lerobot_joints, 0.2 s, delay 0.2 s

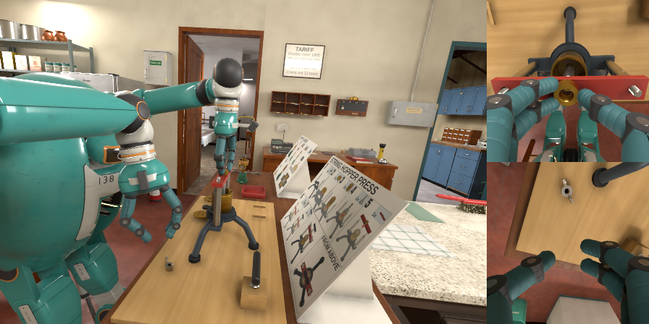R joints 77 76 -59 137 -100 87 -127, 371 -209 144, 22 1 -97, 87 45 20, 26, tips 0 -22 145, 12 21 146, -12 21 147. L joints 111 30 -73 79 -79 98 -22, 465 -22 239, 0 6 -100, -9 -99 -6, 18, tips 0 18 144, 12 -18 147, -12 -16 146. Torso joints 472. Base. Camera 563 -615 395, -8 97 -22, 99 9 7
{"right_j1.pos": 77.4, "right_j2.pos": 75.7, "right_j3.pos": -59.4, "right_j4.pos": 137.1, "right_j5.pos": -99.8, "right_j6.pos": 86.6, "right_j7.pos": -127.2, "right_grip.pos": 20, "right_thumb_x.pos": 0.0, "right_thumb_y.pos": -21.7, "right_thumb_z.pos": 145.1, "right_index_x.pos": 11.5, "right_index_y.pos": 21.0, "right_index_z.pos": 146.4, "right_middle_x.pos": -11.5, "right_middle_y.pos": 20.8, "right_middle_z.pos": 146.9, "left_j1.pos": 111.1, "left_j2.pos": 30.1, "left_j3.pos": -73.0, "left_j4.pos": 79.1, "left_j5.pos": -78.5, "left_j6.pos": 97.8, "left_j7.pos": -21.8, "left_grip.pos": 14, "left_thumb_x.pos": 0.0, "left_thumb_y.pos": 18.3, "left_thumb_z.pos": 144.4, "left_index_x.pos": 11.5, "left_index_y.pos": -17.6, "left_index_z.pos": 146.6, "left_middle_x.pos": -11.5, "left_middle_y.pos": -16.1, "left_middle_z.pos": 146.0, "t1.pos": 472.4, "forward.pos": 0.0, "left.pos": 0.0, "turn_left.pos": 0.0}

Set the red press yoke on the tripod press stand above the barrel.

{"right_j1.pos": 75.4, "right_j2.pos": 63.9, "right_j3.pos": -65.4, "right_j4.pos": 132.9, "right_j5.pos": -104.5, "right_j6.pos": 85.4, "right_j7.pos": -141.7, "right_grip.pos": 20, "right_thumb_x.pos": 0.0, "right_thumb_y.pos": -21.9, "right_thumb_z.pos": 145.1, "right_index_x.pos": 11.5, "right_index_y.pos": 21.1, "right_index_z.pos": 146.4, "right_middle_x.pos": -11.5, "right_middle_y.pos": 20.8, "right_middle_z.pos": 146.8, "left_j1.pos": 113.3, "left_j2.pos": 38.1, "left_j3.pos": -71.0, "left_j4.pos": 85.8, "left_j5.pos": -75.8, "left_j6.pos": 100.1, "left_j7.pos": -11.3, "left_grip.pos": 19, "left_thumb_x.pos": 0.0, "left_thumb_y.pos": 20.7, "left_thumb_z.pos": 144.5, "left_index_x.pos": 11.5, "left_index_y.pos": -21.0, "left_index_z.pos": 146.6, "left_middle_x.pos": -11.5, "left_middle_y.pos": -19.4, "left_middle_z.pos": 145.9, "t1.pos": 472.4, "forward.pos": -0.1, "left.pos": 0.1, "turn_left.pos": 0.0}
